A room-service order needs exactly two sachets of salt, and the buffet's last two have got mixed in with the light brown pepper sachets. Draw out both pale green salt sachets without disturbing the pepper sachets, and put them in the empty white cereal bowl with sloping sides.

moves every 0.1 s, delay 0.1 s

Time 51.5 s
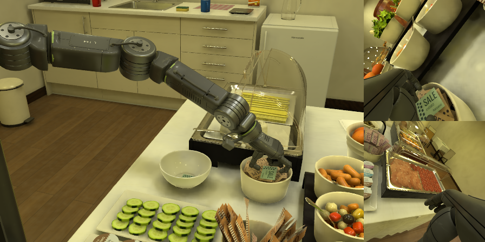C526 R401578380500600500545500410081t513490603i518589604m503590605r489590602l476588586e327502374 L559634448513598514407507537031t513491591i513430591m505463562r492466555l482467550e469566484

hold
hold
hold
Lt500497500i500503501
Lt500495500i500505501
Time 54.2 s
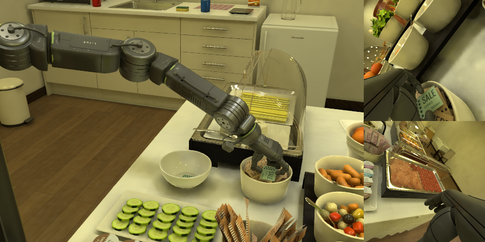C526 R401578380500600500545500410081t513490603i518589604m503590605r489590602l476588586e327502374 L559635448513598514407507537021t514484591i514439592m505462554r492465549l482465544e469567484

hold
L499495501
L498492501
L498486501
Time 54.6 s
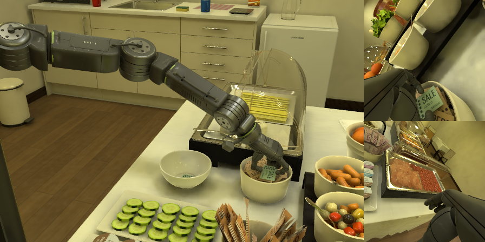C526 R401578380500600500545500410081t513490603i518589604m503590605r489590602l476588586e327502374 L559635448513598515407507537021t514484591i514439592m505462554r492465549l482465544e469567484

L497482501
L492476502
L485474504
L471478509499500501500
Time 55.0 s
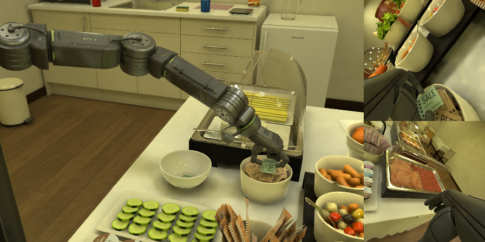C526 R401578380500600500545500410081t513490603i518589604m503590605r489590602l476588586e327502374 L557628449513598515407507536021t514484591i514439592m505462554r492465549l482465544e469564487

L458486513497500502500
L446494517496500503500
L439498518495500503500
L436500519494500504500e476474544
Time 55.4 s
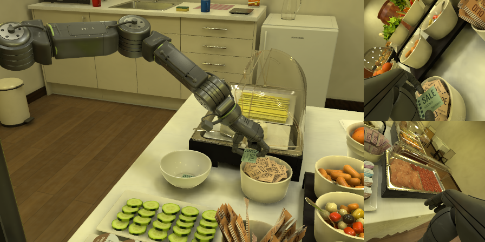C526 R401578381500600500545500410081t513490603i518589604m503590605r489590602l476588586e327502374 L543624453512599511407507536021t514484591i514439592m505462554r492465549l482465544e465555502

L435503519493501505500e473478542
L436509519493501505500
L438515519494500505500
L446519516495500504500
